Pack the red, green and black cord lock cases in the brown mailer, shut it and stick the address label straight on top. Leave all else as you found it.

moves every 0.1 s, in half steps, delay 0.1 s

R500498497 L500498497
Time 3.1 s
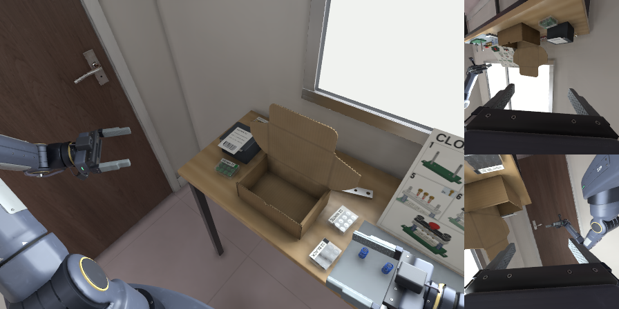C547 R537628300422517561437483424110e563548236 L414623381597512523478491597110e373554323

B502504495
B507515483
R499500501 B513529467
B518541453
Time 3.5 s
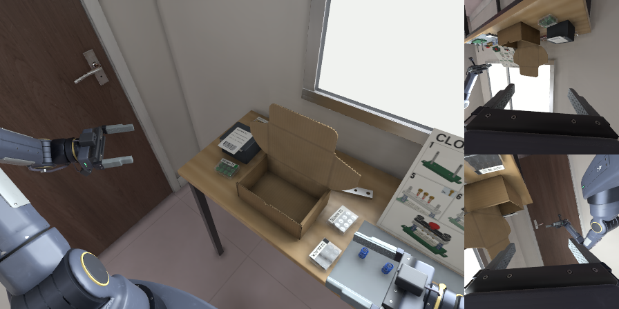C547 R537628300425517564434482427110e561548236 L417623385597512519482491598110e373554327

B522547446
B523549443
B521546447
B517537457
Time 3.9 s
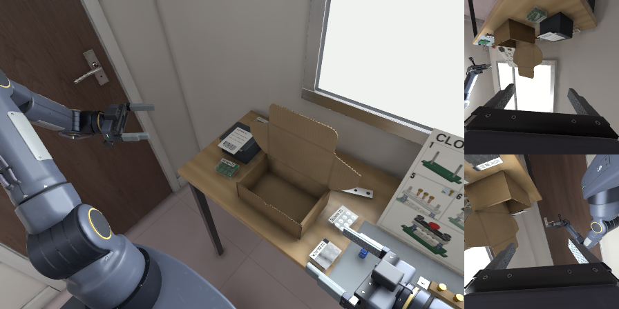C547 R531628305436517575423482438110e546548237 L426624409599512503498492600110e374554356

B512526470
B505511487
hold
hold
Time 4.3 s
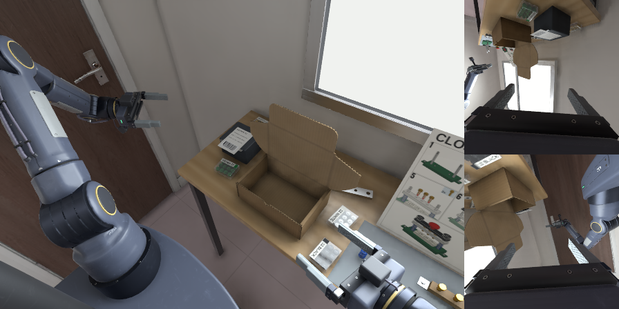C547 R529628308441517579419482444110e537548239 L432624418599512496505492600110e377553373

R501506501497500497494 L511504502500502503480 B500501500
R505516507494498492500 L525512509500504506500
R512528508489496485500 L546520509501506511500
R516540506485494481500 L563524508501508517500
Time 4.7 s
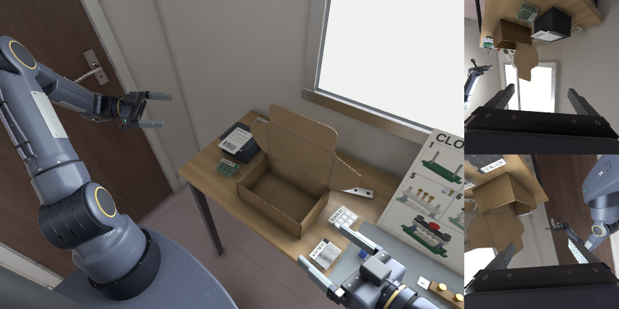C547 R530631308442522578419484444104e537548239 L436625419599515494507492599107e378554374

R520550507482492478500 L577530510503510521500
R523556510479492476500 L586536512504510522500
R523556510477494474500 L587538514504510522500
R523556510477492472500 L587536514503512524500
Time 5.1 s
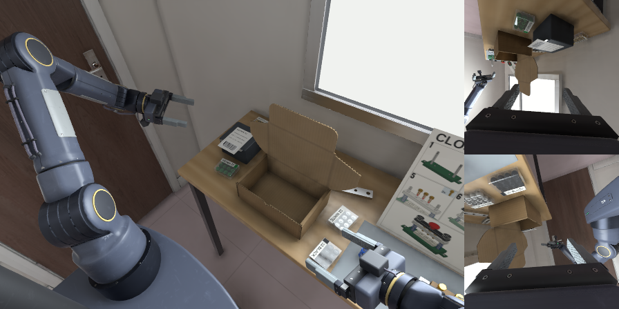C547 R535642311443542570420489441104e539549243 L453633422594530487516492598090e384555379

R526556510477492472500 L589536515503512524500
R527556508477492472500 L591538515504512525500
R527556508477492472500 L590538513506512524500
R525554509479492473500 L588536512506510524500
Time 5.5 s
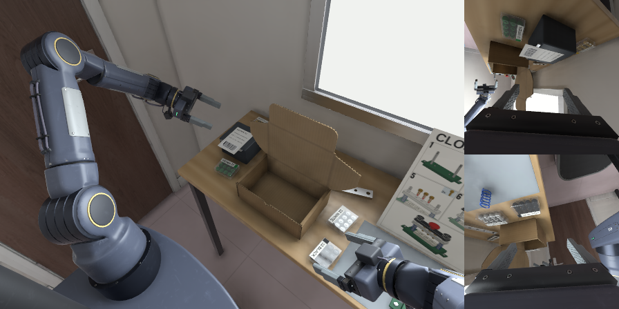C547 R540655313450564558422496437104e540550250 L473641425586547479527494596090e396559386

R523550507480492477500 L590536511506510524500
R522542506482494478500 L590536508506512524500
R516530503486496482500 L591538503508512524500
R509518502492496491500 L588538498508512524500
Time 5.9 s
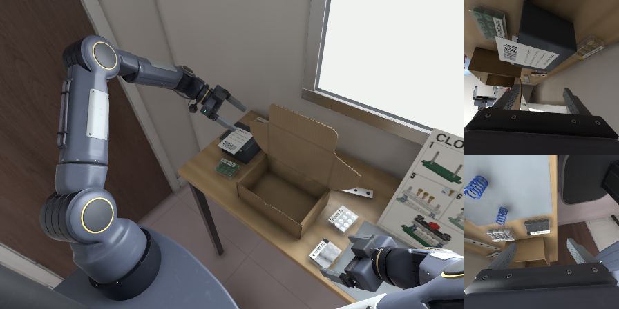C547 R545665315459579545425499433104e542552257 L493650428574562473537496593090e413565391

R506508500497498495500 L586536491508512524500
L585538483510512525500
L582536474511512523500
L579536466510510522500
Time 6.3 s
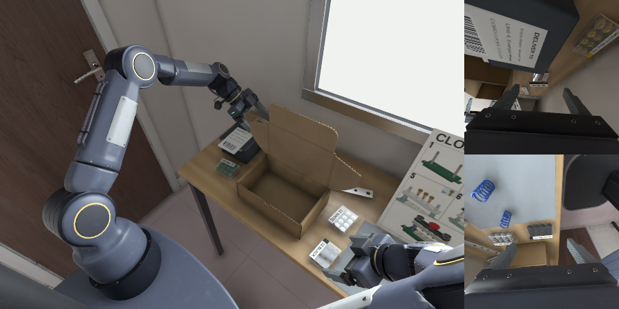C547 R547667315462582543426501432104e542552260 L512658425558576471546498589090e433571390

L567532464508508521500
L559528464508510518500
L541520472508508512500
L524512482506504508500
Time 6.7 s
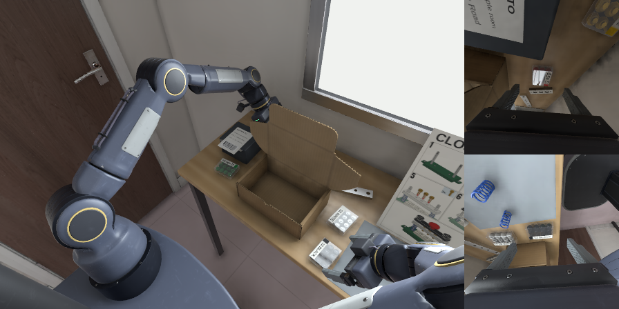C547 R547667315462582543426501433104e542552260 L527665418544585472553500585090e450578385

L511504491
hold
hold
hold
hold
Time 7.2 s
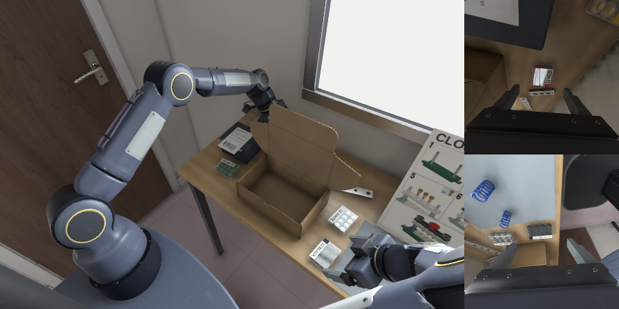C547 R547667315462582543426501433104e542552260 L529666416542587473554500584090e454579383

R497498497 L497496497
hold
hold
hold
L503512497
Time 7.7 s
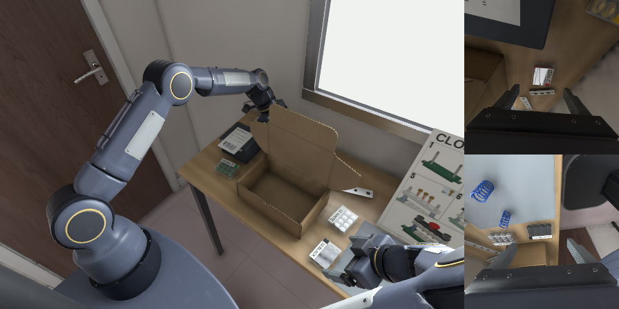C547 R546667315462582543426501433104e542552260 L529666416542587474554499584090e454578383

L507526495
L511544491
L515552489
L516550491
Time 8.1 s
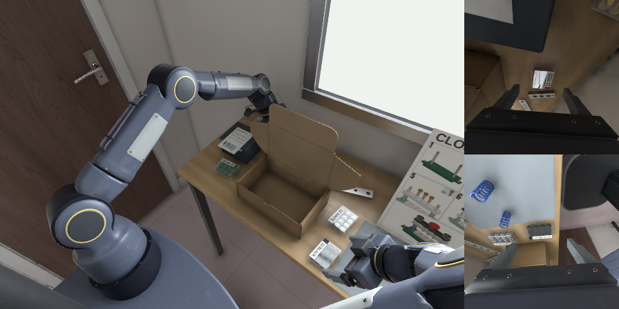C547 R546667315462582543426501433104e542552260 L530672415542587473554500584090e456582383

L515542489
L511530491
L505518494
L503508497
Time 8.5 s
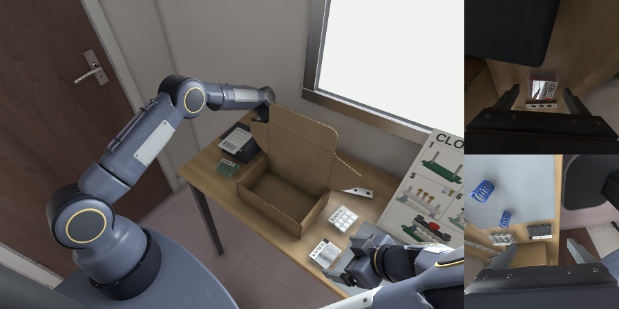C547 R547667315462582543426501433104e542552260 L534681413542587473554500584090e459589384

hold
hold
L497496500500500500460
L497498500500500500460
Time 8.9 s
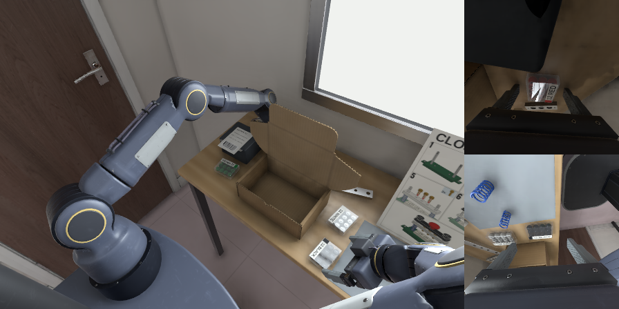C547 R546667315462582543426501433104e542552260 L535683413542587473554500584090e460591384

L497498500500500500460
hold
L499498499500500500466
hold
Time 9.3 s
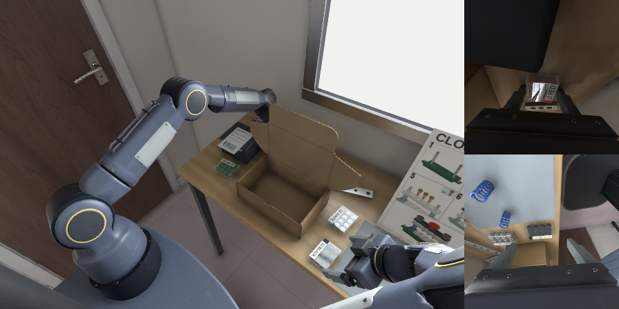C547 R546667315462582543426501433104e542552260 L535683413542587473554500584057e460591384

hold
hold
L496496499
L496488499
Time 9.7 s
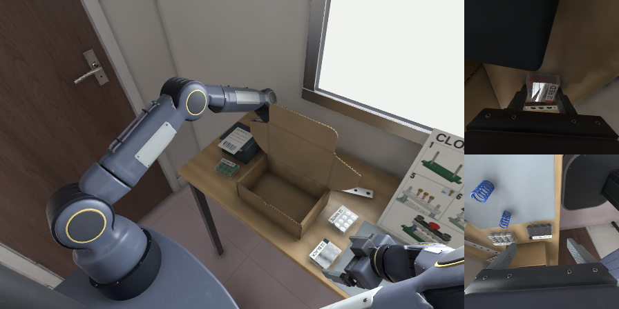C547 R546667315462582543426501433104e542552260 L535683413542587473554500584055e460591383

L494478500
L488462505
L479446511
L466432520500502500500
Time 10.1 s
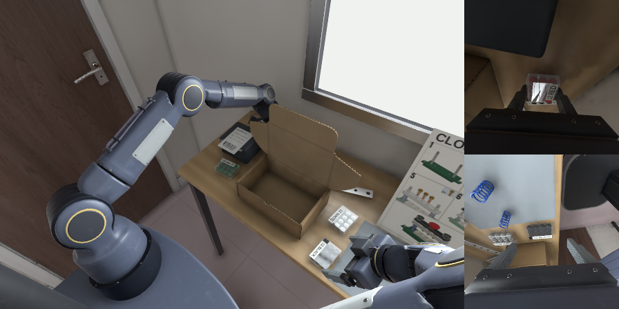C547 R547667315461582543426500433104e542552260 L533677414542587473554500584055e459587383

L451428528
L435432533499502501500
L424438534500504503500
L414448530
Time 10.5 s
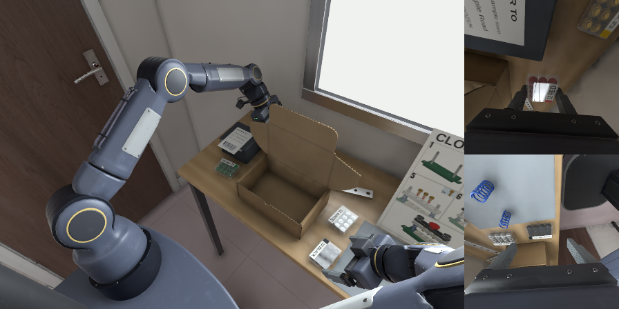C547 R546667315461582543426500432104e542552260 L522662420541587473555500583055e451577384

L404458524500504500500
L401470508500506500500
L401478494
L408488471501504501500
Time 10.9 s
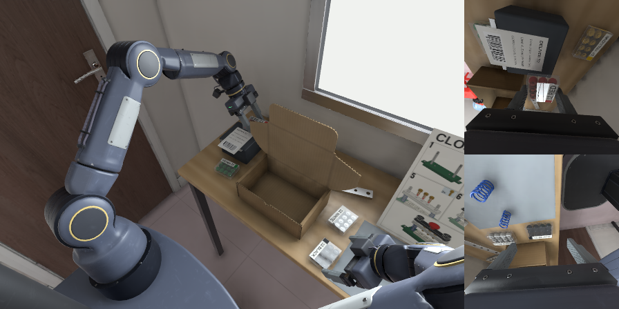C547 R546667315461582543426500432104e542552260 L501654424540587472558500582055e438566385

L421494451501506501500
L441496428
L463498413499506501500
L490500403500506500500
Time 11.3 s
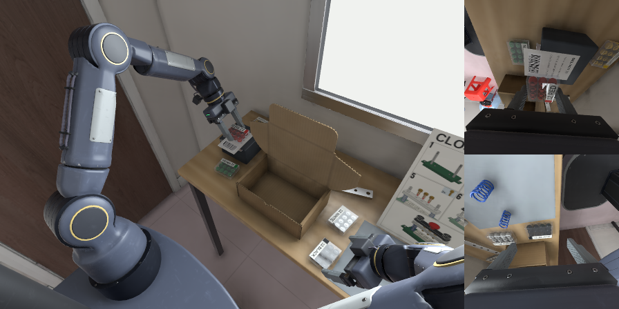C547 R546667315461582543426500432104e542552260 L486653412539588472560499580055e427555380

L514504400500506500500
L537504404499504499500
L552504409499504499500
L563504412499504499500
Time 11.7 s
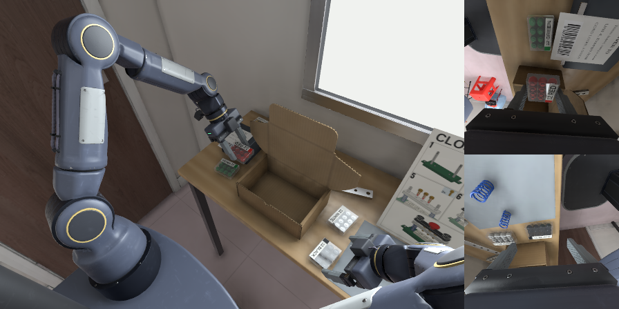C547 R546667315462582543426500433104e542552260 L491654391538587470563499577055e425548373

L570506415499504499500
L574508424499504499500
L575508428500504500500
L573506436500504500500
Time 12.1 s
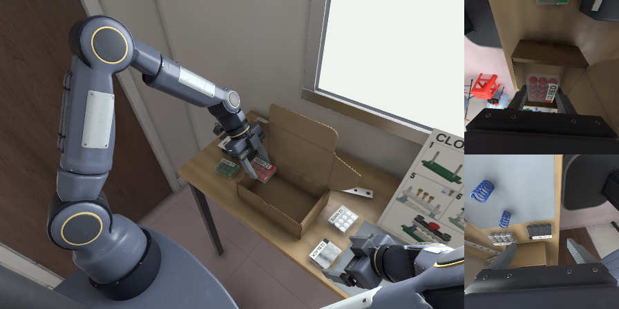C547 R546667315462582543426500433104e542552260 L506656374537587468566500575055e434548369

L569506444499504499500
L552504460
L533502476
L512500489
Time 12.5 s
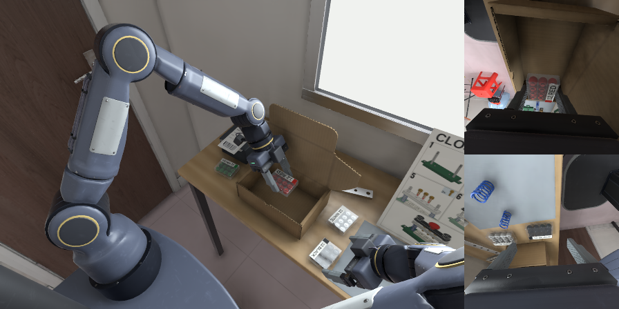C547 R547667315462582543426500433104e542552260 L520657364536587467567500574055e445550365

L503498497
hold
L497498500
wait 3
L496498502
hold
hold
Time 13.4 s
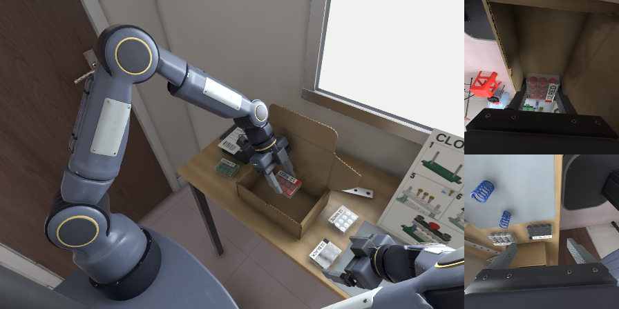C547 R547667315461582543426501433104e542552260 L521657363537587467567500574055e447551364

hold
R493510505 L505510494
R488524513 L514524491
R484540524 L520544486
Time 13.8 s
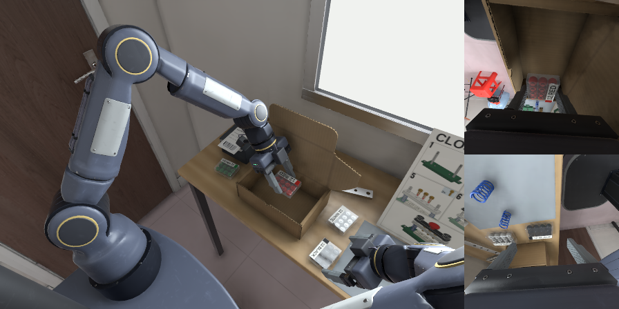C547 R546668315462582543426501433104e542552260 L521658363537587467567500574055e447551365

R483548528 L522558485
R480548525 L516568485
R481540521500500500500 L509568490
R485528514 L504560493
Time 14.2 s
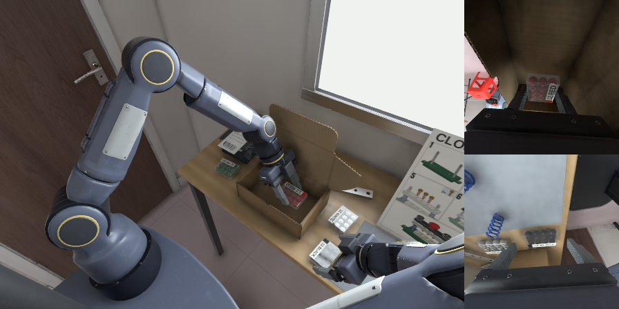C547 R543678321461582543426500432104e548559265 L526670360537587467567500574055e455559367

R491516508 L503544497
R493506505 L500528497
R496502502500500500460 L499514499500500500517
R497500500500500500460
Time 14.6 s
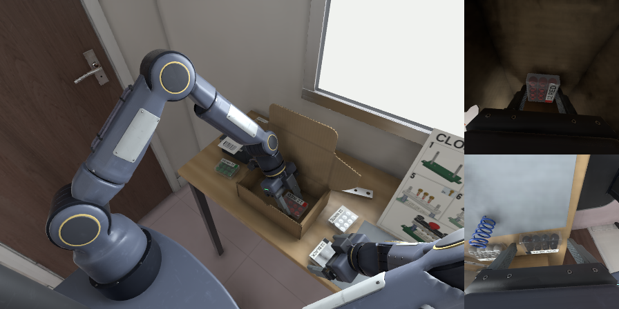C547 R541682323461582543426500432104e550563268 L527681359537587467567500574055e459567370

R499498499500500500460
hold
R499498499500500500467
hold
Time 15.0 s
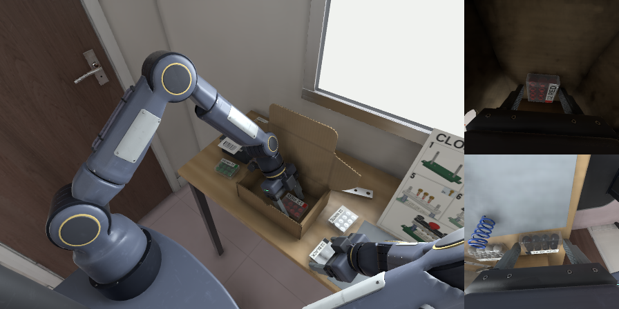C547 R541682323461582543426500432080e550563268 L527682359537587467567500574072e460567371

hold
hold
L497496500
R499490499 L497486500
R499478499 L496472502
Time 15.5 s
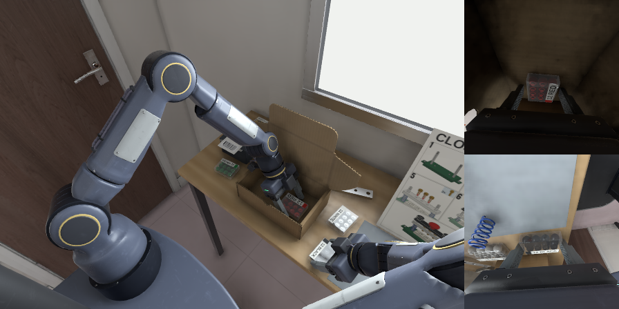C547 R541682323461582543426500432073e550563268 L527681359537587467567500574072e459567371

R499462501 L489450506501502499500
R497446506 L481432510
R494432516500498500500 L470420519507506495500
R490424526500496500500 L458420529515512492532
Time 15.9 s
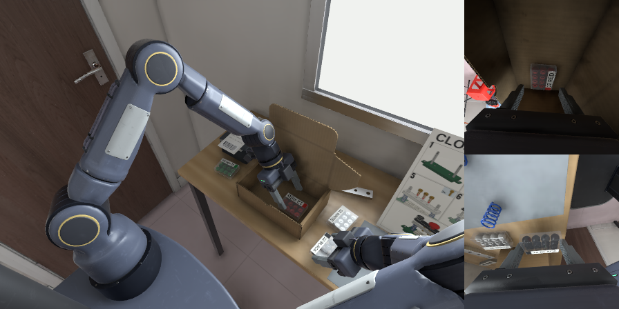C547 R541673324461582542426500432073e546557267 L524670361537587467568499573072e455560368

R482426541500496500500 L446430543525520487500
R473432554500496500500 L438444549537530482500
R465446566500496500500 L432458555549538482500
R459460573500496500500 L427468558557544484500
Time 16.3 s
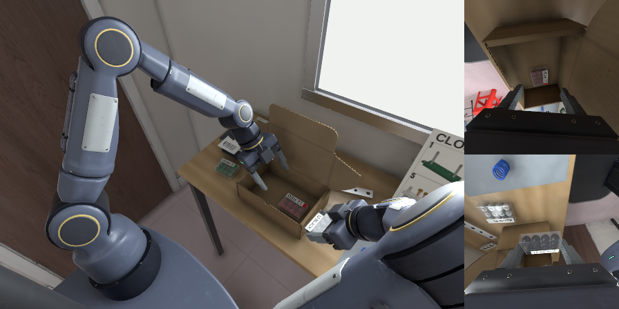C547 R537658334460582541428500430073e536548268 L512656370542588480578475557086e439547365

R452478578500496500500 L424484558562548488500
R448492579500496500500 L424498555562550497500
R446500581 L422514554563550505500
R449506578503498500500 L423526550562548512500
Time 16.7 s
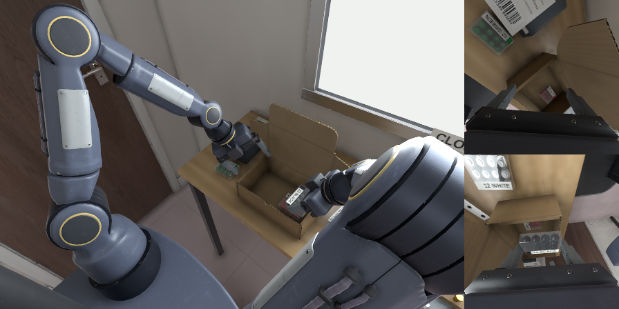C547 R526654351458582539431499428073e532548277 L496653383545589506589454508104e425540362

R453510571503496500500 L425534545558546522500
R458510562 L426538541555544528500
R466508547500498500500 L428540538550542531500
R479504529 L438534533541534532500
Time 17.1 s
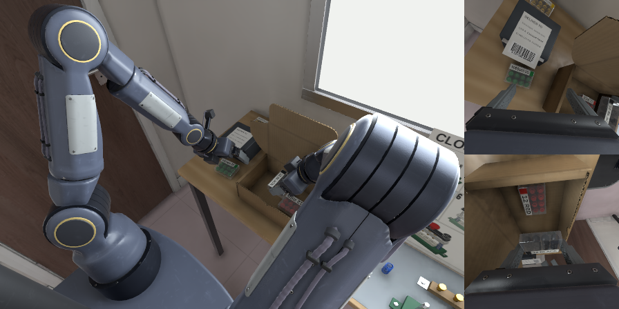C547 R516657366457582539432500426073e529551289 L480661393537588529588476460104e430538356

R488500513 L452526524531524525500
L470514516521516516500
L482506508510508509500
hold
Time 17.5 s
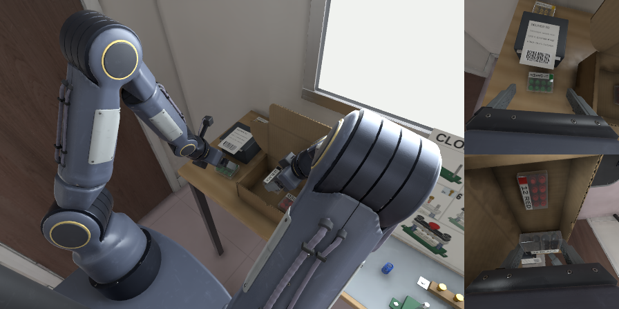C547 R514657369457582539432500426073e527553293 L471666398529587541582500442104e445541349

L500500500
hold
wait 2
L500500497
hold
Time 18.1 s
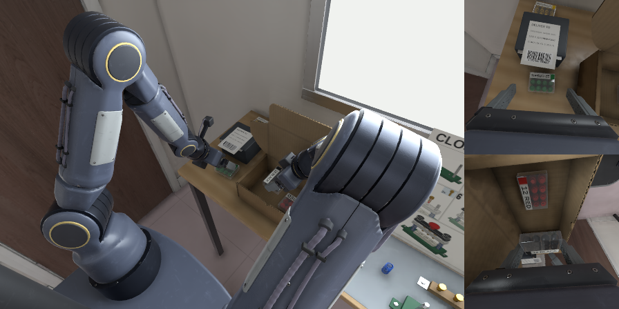C547 R514657369457582539432500426073e528553293 L471666398529587541582500442104e446542349

hold
hold
R495510506 L501512501
R491524513 L505526507
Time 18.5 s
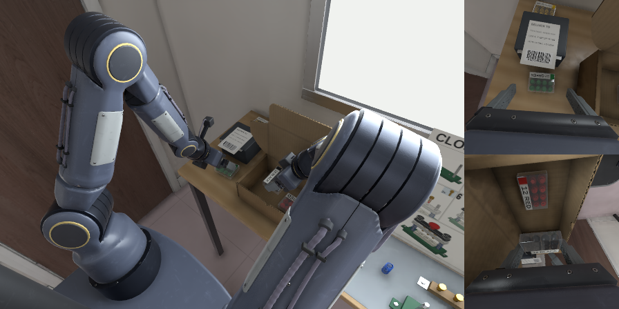C547 R514657369457582539432500426073e528553293 L471667398529587541582500442104e447542349

R485544519 L509542514
R483558522501500499500 L511552515
R484570518 L511550515
R491570510 L509540514
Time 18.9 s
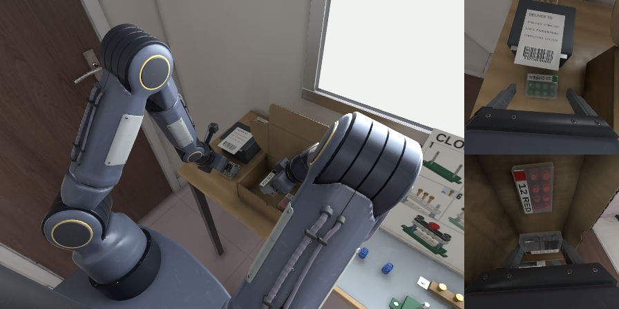C547 R511668373457582539433500426073e529559299 L473677401528587541582500442104e454549354

R493560505 L506528511
R496544502 L505518507
R497526500 L501506501
R497514497500500500517 L500502500500502500460
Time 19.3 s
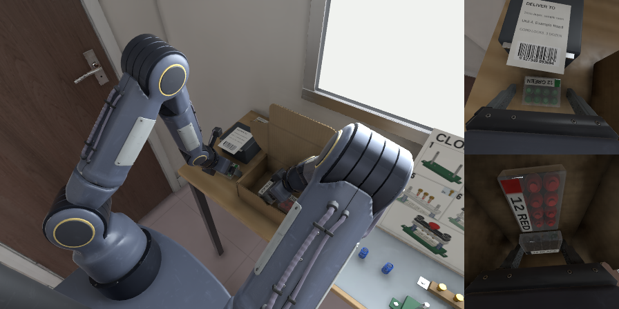C547 R510680375458582539433500426073e533568305 L474683403528587541582500442104e459556358

R499504499 L500498500500502500460
L499498499500500500460
hold
L499498499500500500467
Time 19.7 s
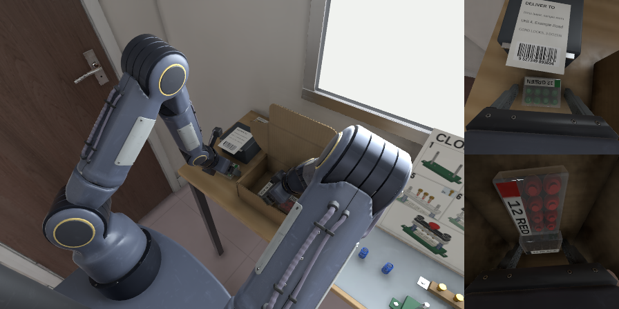C547 R510681375458582539433500426088e533570306 L474683403529587541581500442087e459556359

hold
hold
hold
R500496497
R500486497 L498490496
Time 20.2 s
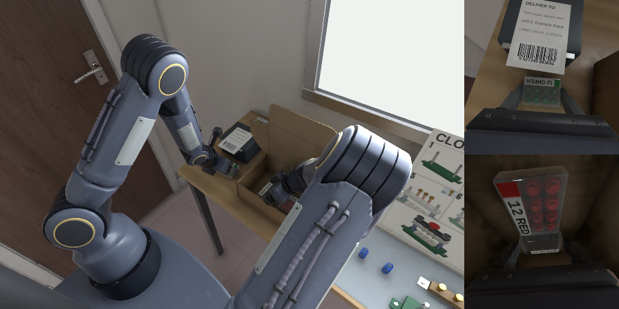C547 R510681375458582539433500426090e533570306 L475683403529587541581500442073e459556359

R501474496 L497480495
R504452493 L498466490501504499500
R508432488501498499500 L498456485500508500500
R512418481503494497500 L496452475500516500500e458458481
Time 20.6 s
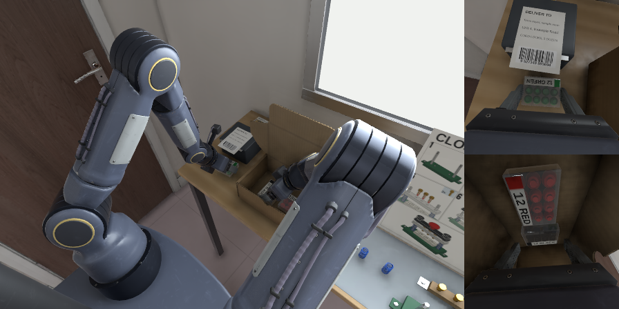C547 R511674374458582539433500426090e532566303 L474678402530587540580500440073e456552357

R516412476507490495500 L500454467500524500500e448458486
R514412478515478489500 L505456461500530500500
R513416479522468482500 L509458463500534500500
R509416484527456476500 L514460467499536499500
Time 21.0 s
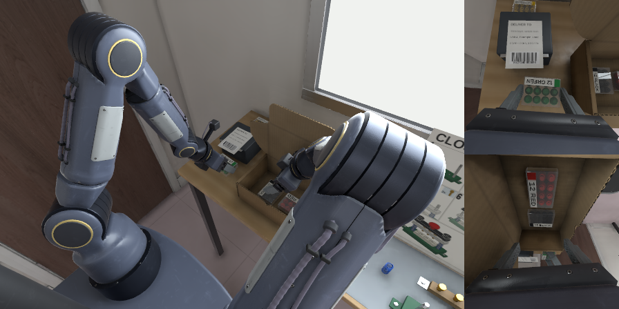C547 R514655369458581541442511419090e529553293 L475668395537587534567500426073e445543354

R507418490534448471460 L517462469499536499500
R507420495536444468460 L524464473500538500500
R507422498538442467460 L528466474500538500500
R509424502538442467460 L531472477500536500500
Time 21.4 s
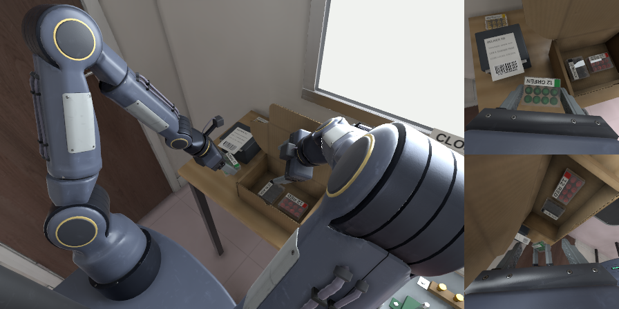C547 R516638368460580545483542411075e528546280 L480660389545587522544500410073e427538357

R512426505538442464460 L536478478500536500500
R515428508538444464460 L538484475499536499500
R516428509538444464460 L541488472500536497500
R518430513537442461467 L545492471500536497500
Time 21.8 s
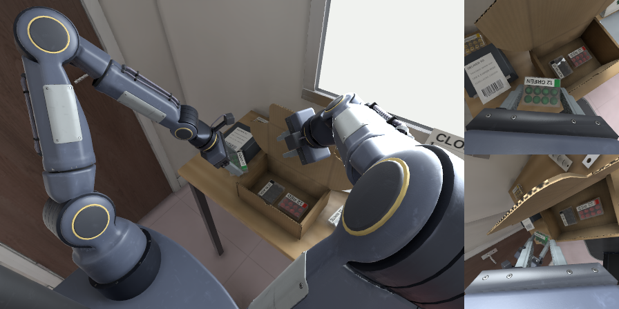C547 R519622369460577550533563430026e528543271 L487656384549587509518500402073e411543370

R519434515537442458500 L548494468500538500500
R522440517539444457500 L546498469500538500500
R522446520539446457500 L546500469499538499500
R525458523537446455500 L546502469500536500500
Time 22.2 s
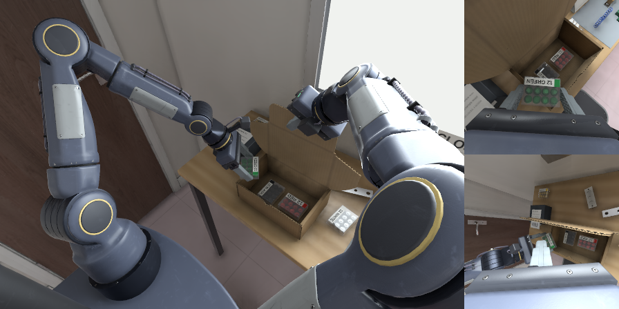C547 R524608373462574555575560472000e530543267 L497655378549587495490500400073e409552380

R530468529539444454500e530524508 L548502468500536500500
R533484532537448455500e538532515 L548504468500536500500
R534496533534452456500 L546504469500536500500
R533502535532454459500 L545504468500538500500
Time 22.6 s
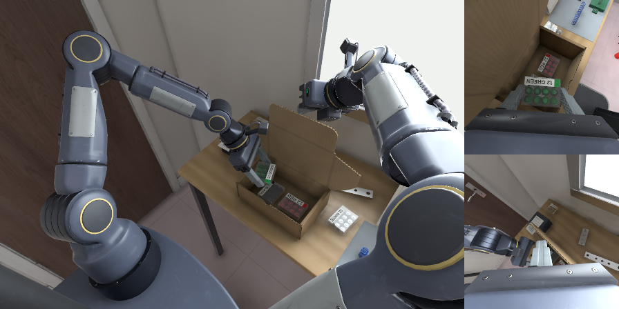C547 R531603380463571560593532520000e535547268 L508656372546587482463500407073e413562389

R529508531528462463500 L542504468501536499500
R523510523523472472500 L539504471501532499500
R515506513513482482500 L537504474500530500500
R506502505508490491500 L529502480500524500500
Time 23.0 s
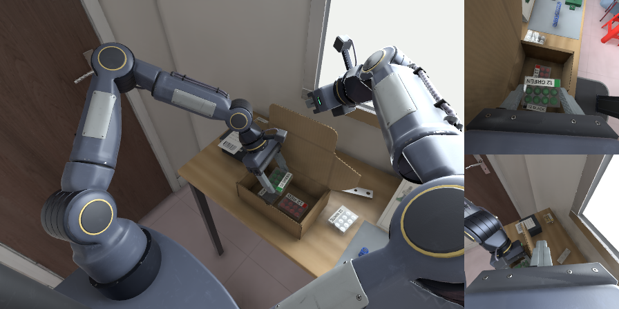C547 R537605386464568563588503547000e541554272 L517657365540587471440500420073e422573394

R499498501 L518500486500514500500
R497498497500500500500 L507498493500506500500
hold
hold
